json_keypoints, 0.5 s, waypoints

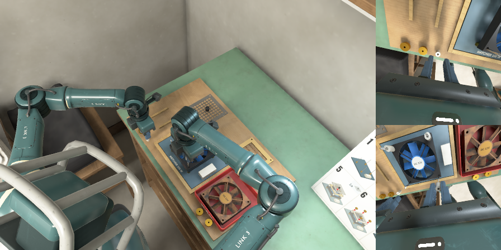R 427 -11 942, 0 0 -100, -43 -90 0, 13. L 461 194 871, 1 0 -100, -41 -91 0, 26. Base. Camera 39 -272 1854, 45 30 -84, 51 -86 -3
{"right": {"points": [426.5, -11.0, 1062.3, 433.5, 3.9, 942.3, 419.5, -25.6, 942.3]}, "left": {"points": [460.2, 194.1, 991.2, 451.7, 172.7, 871.3, 470.5, 214.4, 871.2]}, "base": [0.0, 0.0, 0.000]}

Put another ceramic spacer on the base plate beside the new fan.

{"right": {"points": [428.5, -12.8, 1039.0, 431.8, -3.1, 919.0, 423.2, -21.2, 919.0]}, "left": {"points": [460.4, 193.9, 991.3, 451.9, 172.6, 871.4, 470.6, 214.2, 871.3]}, "base": [-0.2, 0.0, 0.000]}
